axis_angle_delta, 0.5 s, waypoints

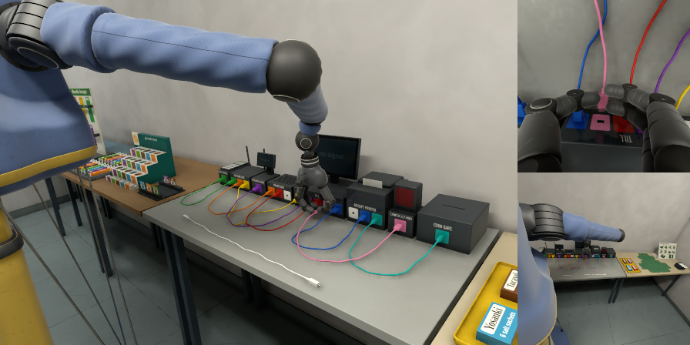R 660 -596 37, 8 -4 -100, 18 98 -3, 7, tips 0 -17 159, 15 10 161, -15 15 161. Base. Camera -368 -1119 570, 77 56 -31, 57 -82 -9

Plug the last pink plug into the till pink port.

position: 1.3 -0.4 0.2; rotation: 0.99 0.12 0.09 5.9; gripper: 0.0; thumb: 0.0 1.9 -1.2; index: 0.0 -1.6 -1.0; middle: 0.0 -1.6 -0.9
base: 0.0 0.0 0.0
